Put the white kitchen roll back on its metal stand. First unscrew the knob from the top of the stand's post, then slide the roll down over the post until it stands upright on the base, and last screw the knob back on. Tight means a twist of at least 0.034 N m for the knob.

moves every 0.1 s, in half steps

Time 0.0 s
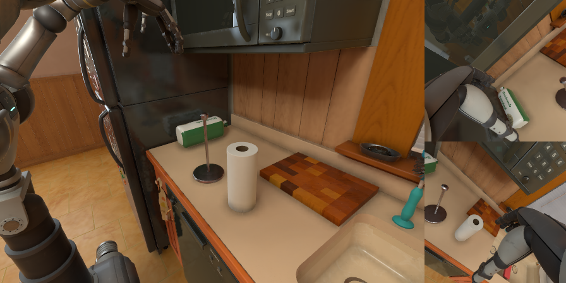C526 R472498362500600500585500553081t513490603i518589604m503590605r489590602l476588586e444499284 L451482467500600500415500447080t513510603i518411604m503411605r489410602l476412586e358468465

hold
R501502503499506502500t500503501i500497501m500496500r500496500l500497501 L502504497500498500500t500497501i500503501m500504500r500504500l500503501
R502502508498514503500t500507501i500493501m500493500r500493500l500495503 L505510491500496500500t500493501i500507501m500507500r500507500l500505503
R505506515496526507500t500510501i500490501m500490500r500490500l500493504 L506518485500492500500t500490501i500510501m500510500r500510500l500507504
R507510520496540511500t500511500i500490500m500490500r500490500 L508528479501488498500t500489500i500510500m500510500r500510500l500506503
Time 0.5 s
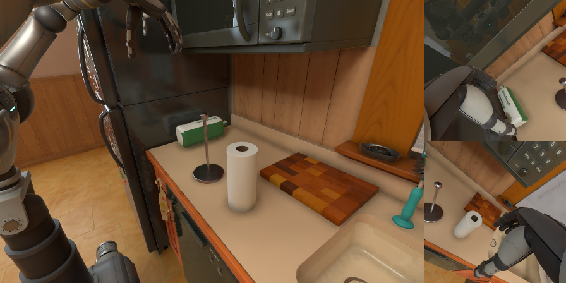C526 R472499364496600498592505540069t513498605i518580606m503581605r490581602l476582589e446496287 L452485464500600500418500443069t513502605i518420606m503419605r490419602l476418589e359468465

R508514530495556516500t500505501i500498500m500499500r500495500l501495502 L509540470504484498500t500490500i500510500m500511500r500511500l500506503
R508516537495570520500t501522500i500490501m500494500r500496500l501495502e506446560 L508552463504482498500t500490500i500510500m500510500r500510500l500507502
R509518543497582524500t500502500i500498500m500497500r500498500l500499500e490424564 L505562456504482498500t500487500i500506500m500504500r500506500l500508502
R510520546501594526500t500505500i500497500r500498500l500498501e478414568 L499570455504482498500t500499500i500499500r500501500l500501500
R512522547507600527500t501521495i500487498m500491499e476424572 L492578455505482499500t500500499i500501500m500502500r500502500l500499499
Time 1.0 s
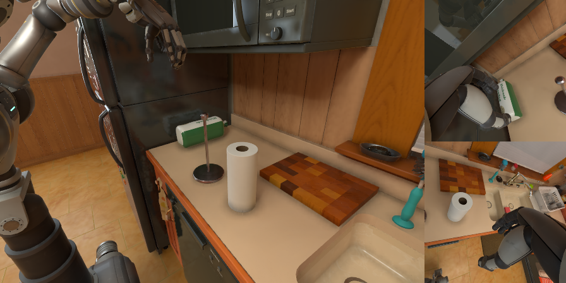C526 R474504376475596508591526467051t513510605i518573606m503575605r490575602l477576591e445481304 L453502453502600504429505430048t513489605i518429606m503429605r490429602l477429593e360467463

R513520545511602525500t500495499i500501499m500499500e488454570 L489582461507486497500t501489498i500507499m500504499l500500499
R513522545513602522500e504482563 L488584465505490496500t502473495i500515498m500508499l499500499
R510524546513602517500i500508500e509494555 L488586469504494498500t500501500i500500499m500501500l499498499
R506524548512602512500e506496548 L488588474504498498500t499512502i500494501m500498501l499497499
R504524549510602506500e505498547 L489588479t499516502
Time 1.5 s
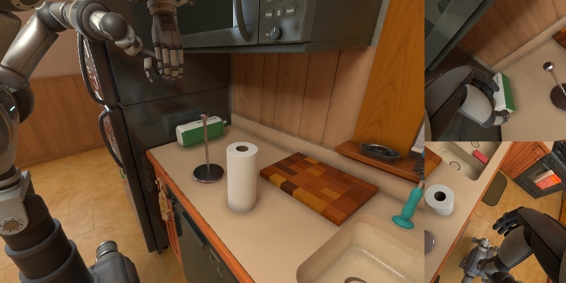C526 R477510390485589542522545413057t513505604i518574605m503574605r490575602l477576591e445474320 L450525445505599509433510426040t513486604i518433605m503432605r490431602l478432593e363468462

R504524551508604502500e500496547 L497590486499500497500l499497499
R504524551504606500500e503500550 L502590492499502497500l499497499
R505522554502606501500 L509590496498506496500l499497499
R504522556500606500500 L516590500498506496500l499497499
R504522556500606500500 L523588504496506495500l499497499e536540510
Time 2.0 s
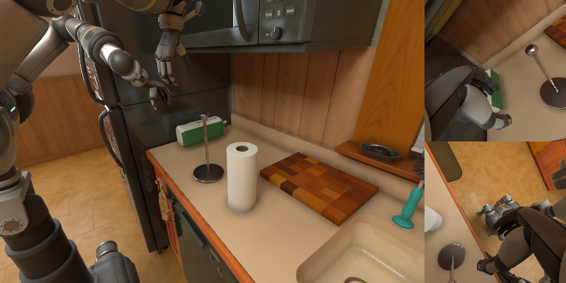C526 R479516404529588538439547436057t513505604i518574605m503574605r490575602l477576591e445474335 L452550443508599507431511428045t513490604i518432606m503431605r490431602l478432593e371476465

R506522557500604500500 L528586507494508494500l499497499
R507524558500604500500e501516557 L533584511493508496500l499497499
R506524560500606500500e507526555 L540582515493508496500l499497499
R509522559500606500500e504526556 L546578516491508495500l499497499e529580526
R510522557500606500500e501526557 L548576517491508495500l499497499e524586526
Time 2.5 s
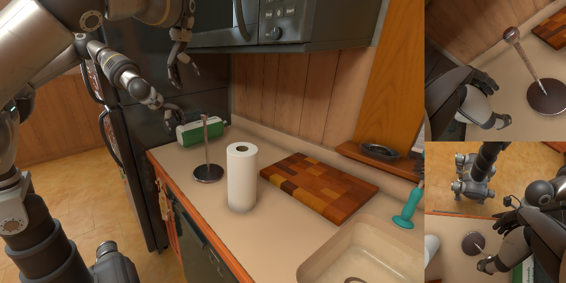C526 R482523419547588497413547516057t513505604i518574605m503574605r490575602l477576591e445478351 L463573446512599499426509433045t513490604i518432606m503431605r490431602l477432593e380493469

R511522560498606499500e507542555 L550574521490508494500e523574512
R511522560498606499500e505546559 L555570521491508492500
R514522555500600500500e495540555 L556566519492508493500
R512520549501592498500e489530554 L551560519491508495500
R510516541501578498500 L543548518491506495500
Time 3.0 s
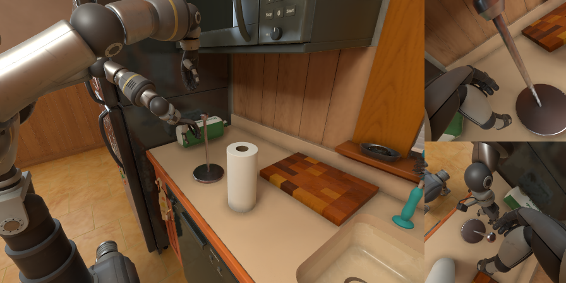C526 R485529433526588460461548579057t513505604i518574605m503574605r490575602l477576591e445488367 L478591452517598490422507438045t513490604i518432606m503431605r490431602l477432593e387511470

R508512533500562500500 L534538513493504496500
R507510523500546500500 L527526509496504495500
R505506515500530500500 L519518507498502496500e505528499
R502504508500516500500 L511508504e502520501
L503504502
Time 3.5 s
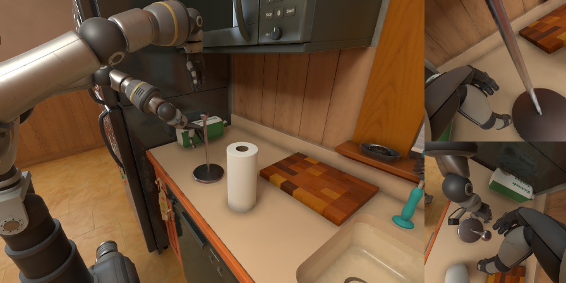C526 R485531438512588453488548587057t513505604i518574605m503574605r490575602l477576591e442493376 L483596454519597486421507439045t513490604i518432606m503431605r490431602l477432593e389519469

hold
hold
hold
R500506500 L500506500e497514505
R502522501e512522496 L500522500499500502500e495542513
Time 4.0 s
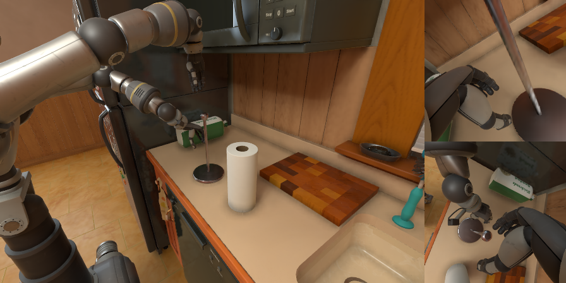C526 R485531438512588454488548587057t513505604i518574605m503574605r490575602l477576591e442493376 L483597453519597487421507439045t513490604i518432606m503431605r490431602l477432593e389521469

R503542502e522540490 L500544500e494566522
R505556503499502502500e530548485 L501556503499500502500e496578526
R503556502e531546483 L502558501e499580525
R500550500e532540482 L502548501e499574525
R498540499e533538480 L499540497e499568525
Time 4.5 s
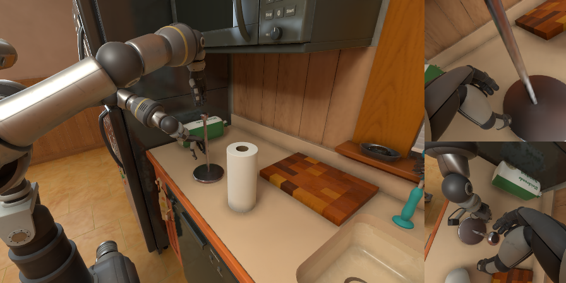C526 R486546438511588453488548587057t513505604i518574605m503574605r490575602l477576591e450505372 L483612454518597486421506439045t513490604i518432606m503431605r490431602l477432593e389541475

R498526499e530532481 L500526500e497558528
R497508498501500498500e524520484 L500508500501500498500e496542526
R497494498 L500494500e495520513
R495492497
hold
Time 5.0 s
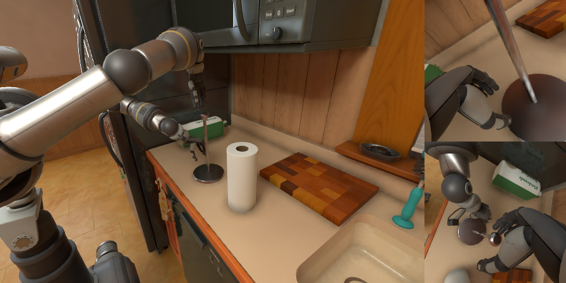C526 R485547437512588454489547587057t513505604i518574605m503574605r490575602l477576591e454509368 L483613453519597486421507439045t513490604i518432606m503431605r490431602l477432593e388550480

hold
R507506504499502502500t500502500i500499500m500499500l500499500 L503508502
R505502503500506500500t500504500i500496500m500496500r500496500l500497500 L503508499
R502500504500512500500t500507500i500497500m500499500l500497500 L500508496
R506500506500518500500t500502500m500499500r500499500l500499500 L501512494
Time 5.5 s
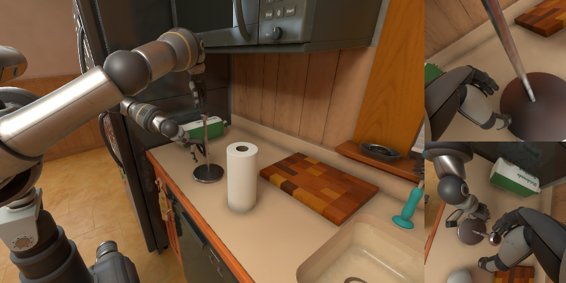C526 R486547438509588453494548588050t513509604i518571605m503572605r490572602l477573592e454510369 L484615453519597486421507439045t513490604i518432606m503431605r490431602l477432593e388551480

R512504512500524500500i500499500m500499500r500499500 L505518496
R513506513500526500500m500498500r500499500 L506522494
R512508512500524500500l500499500 L505520491
R512512512500520500500 L505520491
R512518512500514500500 L503518495
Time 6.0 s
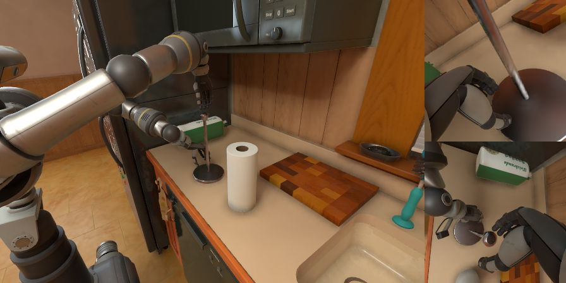C526 R489550441498588452513548587049t513508604i518570605m503570605r490571602l477572592e452512374 L485620451519597486421507439045t513490604i518432606m503431605r490431602l477432593e390554477

R510524511500510500500 L503518495
R509524508 L502514497
R507526504 L501512498
R502526504 L500508500
R501526503 L500508500
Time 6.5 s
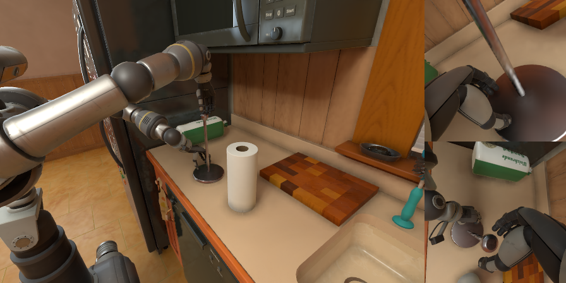C526 R491557443497588452516548587049t513508604i518570605m503570605r490571602l477572592e452516377 L485623451519597486421507439045t513490604i518432606m503431605r490431602l477432593e391556476

R502520501 L500508500
R501516498 L500506500
R500512500 L500508500
R502508501
R502504501
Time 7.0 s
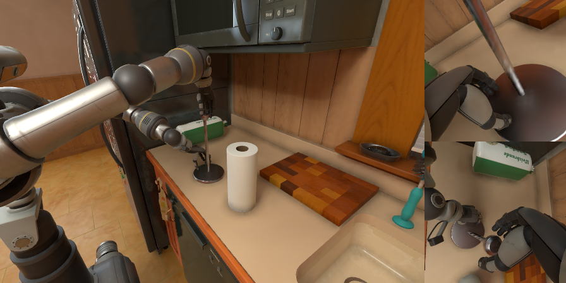C526 R491560443497588452516548587049t513508604i518570605m503570605r490571602l477572592e453517376 L485623451519597486421507439045t513489604i518432606m503431605r490431602l477432593e391556476

hold
Lt499501501
hold
Rt500502500i500498500m500498500r500498500l500498500
Rt500506500i500494500m500495500r500495500l500495500 Lt499501500
Rt500509500i500491500m500492500r500492500l500492500
Rt500511500i500490500m500490500r500490500l500490500
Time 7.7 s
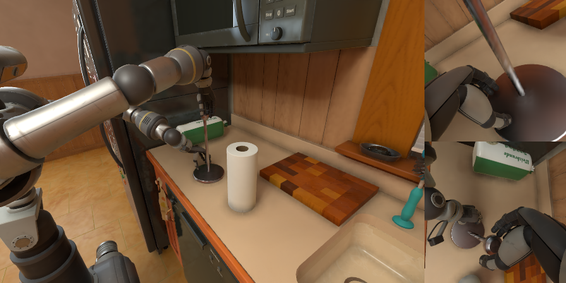C526 R491560443497588452516547587039t513513604i518565605m503565605r490566602l477567592e453517376 L486623451519597486421507439045t513489605i518432606m503431605r490431602l477432593e391556476

R500500500500498500500t500511500i500490500m500489500r500489500l500490500
Rt500503500i500499500m500500499r500495500l500496500
Rt501510498i500496499m500499499 Lt498501500
Rt501518495i500493498m500497498
R500500500500494500500i500492498m500495498
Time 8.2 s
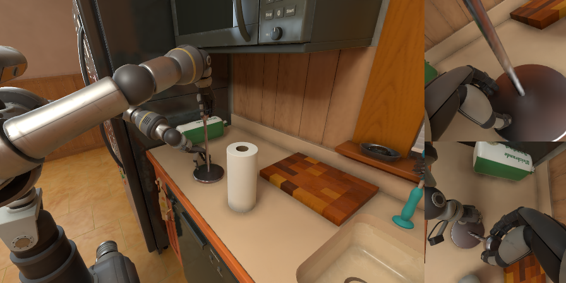C526 R491560443497588452515547587030t513519604i518561605m503562605r490558602l477559592e454517376 L486623451519597486421507439045t513490605i518432606m503431605r490431602l477431593e391556476

R499500502500474500500t501518495i499488497m500491498r500498500l500499500
R497500501498450499500r500497500l500497500 Ll500498498
R494500499498420499500t500517495r500497500
R493500496499396502500t498517495m501493498 Lt499502500
R494500494499388502500 Lt499502499
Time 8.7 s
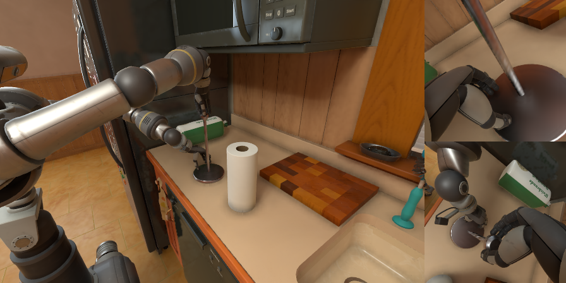C526 R490560443524588459465547581029t514519604i517560605m503561605r490555602l477556592e454519375 L486623451519597486421507439045t513489605i518432606m503431605r490431602l477430592e391556476

R495500492500386500500
R498500492498384499500
R501500491498384499500
R501500494500384500500
R504500493500384500500 Lt498502501
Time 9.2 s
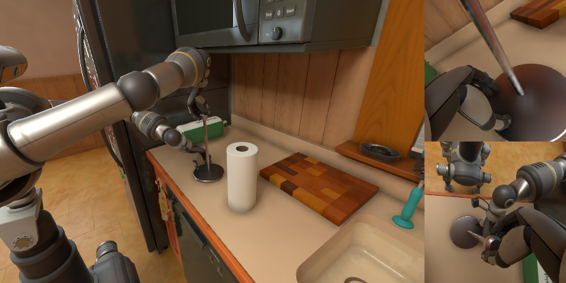C526 R491560442547588502412547507029t513519604i517560605m503561605r490554602l477556592e455521375 L486623451519597486421507439046t513490604i518432606m503431605r490431602l477429591e391556476

R506500494499386497500
R505500496501386498500
R507500497500384500500
R508500498500384500500
R509500501501384498500 Lt499502500
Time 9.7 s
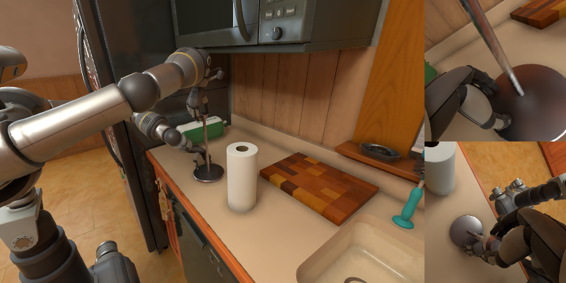C526 R491560442520588543453547425029t513519604i517560605m503561605r490554602l477556592e455522375 L486623451519597486421507439046t512490604i518432606m503431605r490431602l477429591e391556476

R509502501501384498500
R510502503501386498500
R509500505500386500500
R507500509502384501500t499519495
R507500509502384501500
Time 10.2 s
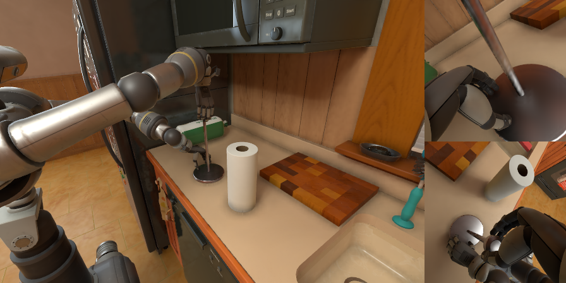C526 R492560442471588538544547424029t513519604i517560605m503561605r490554602l477556592e455522376 L486623451519597486421507439046t513490604i518432606m503431605r490431602l477429591e391556476

R504500509503384499500
R501500510503384499500
R499500509502384501500
R498500508502384501500
R498500508502384501500
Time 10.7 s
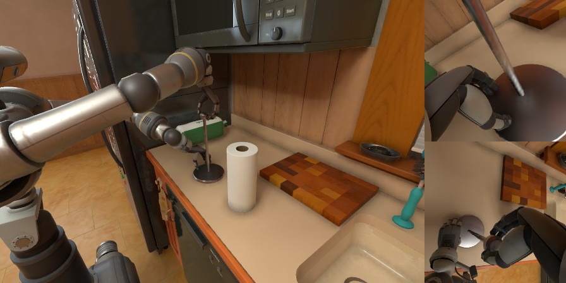C526 R492559443453588492588547504029t513519604i517560605m503561605r490554602l477556592e455522375 L486623451519597486421507439046t513490604i518432606m503431605r490431602l477429591e391556476

R496500507501390503500
R495500504501410503500
R496500502502434501500 Lt498501501
R498500499500464500500
R500500500
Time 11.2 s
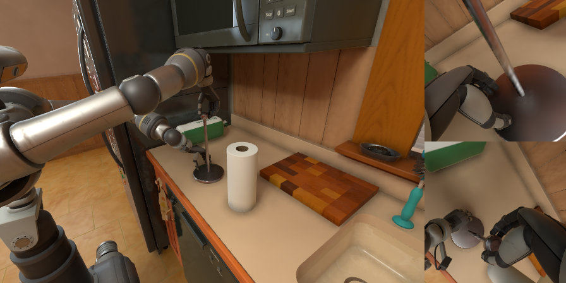C526 R491559443471588463563547562029t513519604i517560605m503561605r490554602l477556592e456523375 L486623450519597486421507439046t513490605i518432606m503431605r490431602l477429591e391556476

Rt498518495i500489498 Lt498501500
hold
Rt499514497i500492499m501494499 Lt498501499
Rt500505499i500497499m500498499
Rt501500500i499500500m499500500
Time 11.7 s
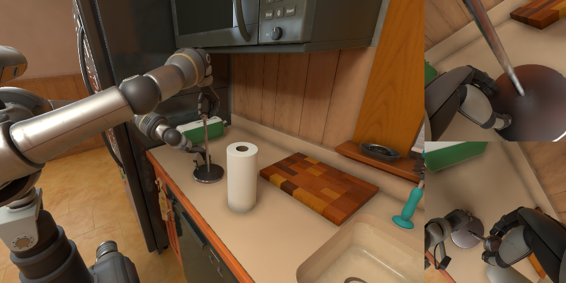C526 R491559443471588463563547562030t512518604i518560605m503562605r490554602l477556592e456523376 L486623450519597486421507439046t513490605i518432606m503431605r490431602l477429591e391556476

R501502498499502502500t501500500i499501500m500501500r500501500l500501500
Rt500499500r500502500l500502500
Ri500501500m500501500r500502500 Lt498500500
R502502501500506500500t499497500i500503500m500503500r500504500l500504500
R503502499500526500500t499492500i500507500m500507500r500508500l500509500
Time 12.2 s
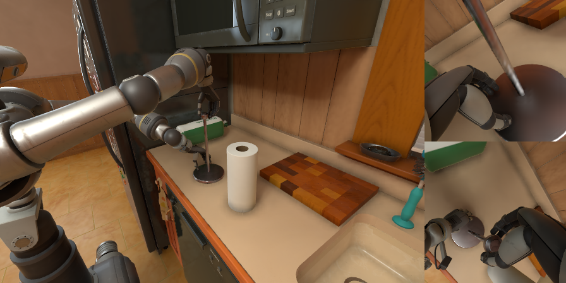C526 R491559443469588463564547560035t513516605i517563605m503564605r490557602l477559592e456523376 L486623450519597486421507439046t513490604i518432606m503431605r490431602l477429591e391556476

R504500498500550500500t500493500i500508500r500511500l500511500
R505500496500580500500t500496500i500504500m500503500r500509500l500509500
R506500494500602500500e498488499 Lt498500500
R506500494500612500500i500499500m500499500e496488500
R504500493500616500500
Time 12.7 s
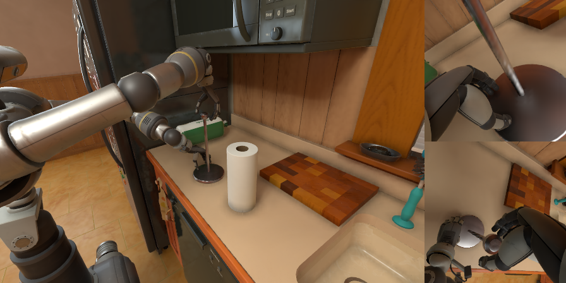C526 R492559443453588496588547498047t513510605i518569605m503569605r490568602l477571592e455521375 L486623450519597486421507439046t513490604i518432606m503431605r490431602l477429591e391556476

R500502493500616500500
R500500493500614500500
R498500492500614500500
R497500493500616500500
R496502495500616500500
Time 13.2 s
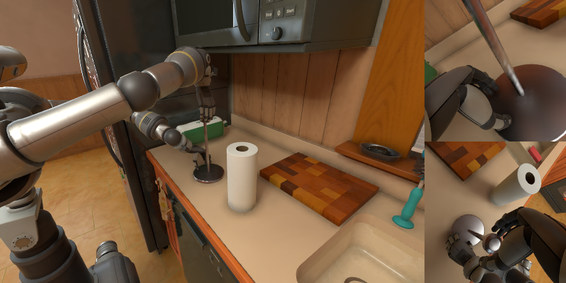C526 R492559442474588540539548421046t513510605i517569605m503569605r490569602l477571592e455521375 L486623450519597486421507439046t513490604i518432606m503431605r490431602l477429591e391556476

R493502496499616502500
R492500498499614502500
R493500500500614500500 Lt498500501
R492502502500616500500
R493502503500616500500
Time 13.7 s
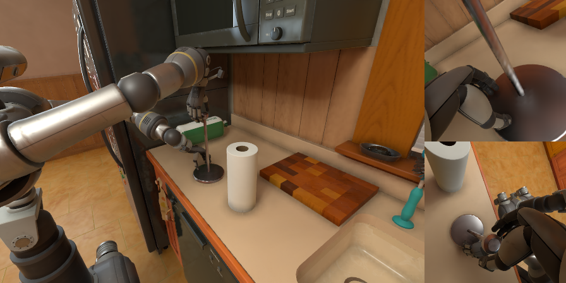C526 R491559442524588542448548429046t513510605i517569605m503569605r490569602l477571592e456522375 L486623450519597486421507439045t513490605i518432606m503431605r490431602l477429591e391556476

R495502504500616500500
R494502506499616502500e496492502
R496500507499616502500
R498498508500614500500
R499500509500614500500 Lt498500499
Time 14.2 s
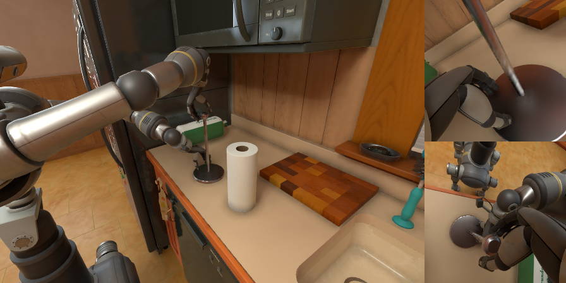C526 R490559442548588499413548513046t513510605i517569605m503569605r490569602l477571592e455520375 L486623450519597486421507439045t513490605i518432606m503431605r490431602l477429591e391556476

R502500508500616500500
R504502509499616502500
R504502509499614502500
R507500509500614500500
R508500507500612500500
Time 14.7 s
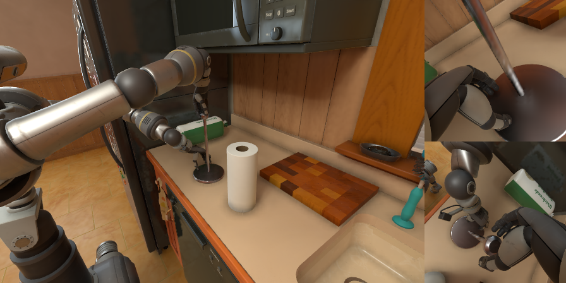C526 R490559443521588457471548583046t513510605i517569605m503569605r490569602l477571592e454519376 L486623450519597486421506439046t513490604i518432606m503431605r490431602l477429591e391556476

R507500504500592500500
R505500503500566500500
R503502502500534500500
R502502501500512500500
hold
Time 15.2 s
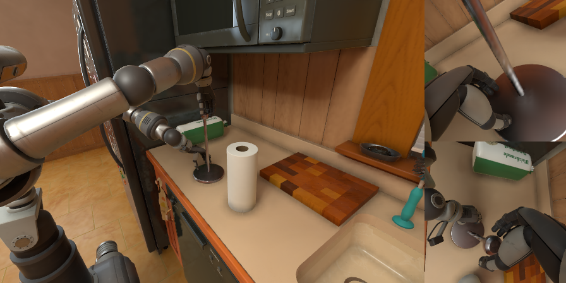C526 R491559443497588452516548586046t513510605i517569605m503569605r490569602l477571592e453518376 L486623450519597486421507439046t513490604i518432606m503431605r490431602l477429591e391556476

hold
R500500500500498500500t500502500i500498500m500498500r500498500l500499500
Rt500505500i500495500m500495500r500495500l500495500
R502500501500498500500t500509500i500492500m500492500r500492500l500492500
R502502501t500511500i500490500m500490500r500490500l500490500
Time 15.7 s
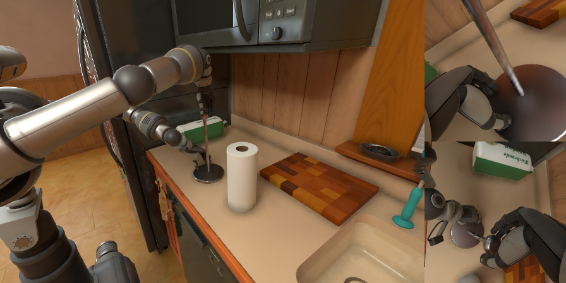C526 R491559443497588452515548587034t513516605i517562606m503562605r490562602l477564592e453518376 L486623450519597486421507439046t513490604i518432606m503431605r490431602l477429591e391556476

R500502500500498500500t500503500i500499500m500499500r500494500l500494500
R500502500500494500500t500506498i500498499m500500499r500497500l500496500
R498502499500474500500t501513496i500494498m500498498
R497502501500450500500t501518495i500490498m501495498
R496500500500420500500
